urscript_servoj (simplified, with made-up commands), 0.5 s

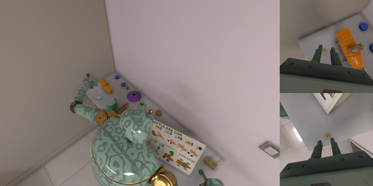R joints -45 76 30 127 101 -86 152, 290 -400 66, 1 15 -99, 99 -15 -2, 28. L joints 140 119 -127 72 78 -58 -151, 259 829 100, 37 47 -80, 77 -63 -1, 28. Torso joints 324. Base. Camera -110 -269 1230, 43 48 -76, 74 -67 0
right: servoj([-0.7844, 1.3287, 0.5230, 2.2199, 1.7710, -1.5024, 2.6497])
right: rq_move(189)
left: servoj([2.4447, 2.0847, -2.2190, 1.2502, 1.3595, -1.0083, -2.6356])
left: rq_move(191)
set_torso([0.324])
set_base([0.000, 0.000, 0.0000])

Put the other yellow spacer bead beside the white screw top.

right: servoj([-0.7752, 1.3421, 0.4787, 2.2062, 1.7371, -1.4544, 2.6353])
set_base([0.000, 0.000, -0.0001])
